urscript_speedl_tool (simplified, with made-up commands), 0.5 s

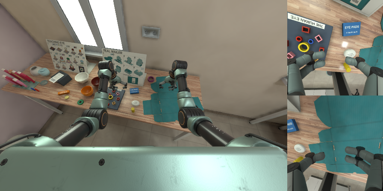R 182 632 468, -17 99 -1, 99 17 0, 44, tips 0 -31 129, 12 30 130, -12 30 130. L -187 633 466, 18 98 1, 98 -18 0, 44, tips 0 31 129, 12 -30 130, -12 -30 130. Base. Head 0 57. Camera 774, 0 84 54, 100 0 0

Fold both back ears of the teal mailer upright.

right: speedl(in_tool([0.000, 0.003, 0.000, 0.00, 0.00, 0.00]), a=5)
right: rq_move(166)
right: set_thumb([0.000, 0.000, 0.000])
right: set_index([0.000, 0.000, 0.000])
right: set_middle([0.000, 0.000, 0.000])
left: speedl(in_tool([0.000, 0.003, 0.000, 0.00, 0.00, 0.00]), a=5)
left: rq_move(165)
left: set_thumb([0.000, 0.000, 0.000])
left: set_index([0.000, 0.000, 0.000])
left: set_middle([0.000, 0.000, 0.000])
set_base([0.020, -0.297, 0.069])
set_head([0.00, 0.00])
